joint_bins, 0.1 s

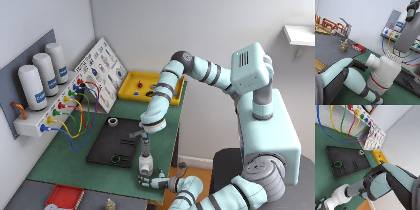R joints 130 25 -100 87 -123 128 -77, 489 -9 195, 0 -1 -100, 37 -93 1, 26, tips 12 19 104, 18 57 105, 3 57 106. L joints 72 43 -101 124 122 102 -24, 468 21 27, 54 -78 -32, -83 -56 0, 80, tips 13 7 104, 17 -86 105, 4 -85 105. Torso joints 183. Base. Camera 343 818 991, 9 -80 -60, -99 -11 0

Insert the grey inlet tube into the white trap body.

128 125 126 125 128 128 127 33 128 128 128 128 128 128 128 128 128 128 128 128 128 128 128 128 253 128 128 128 128 128 128 128 128 128 128 128 128 128
